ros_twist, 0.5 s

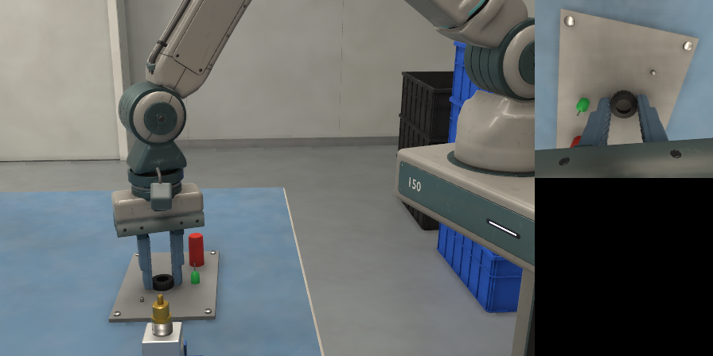R 595 -29 21, 0 0 -100, 100 -5 0, 28. Camera 733 704 395, -35 -88 -31, -93 37 0

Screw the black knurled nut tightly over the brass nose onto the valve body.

twist: {linear: {x: -0.001, y: 0.002, z: 0.047}, angular: {x: 0.00, y: 0.00, z: 0.02}}
gripper: {position: 0.001}
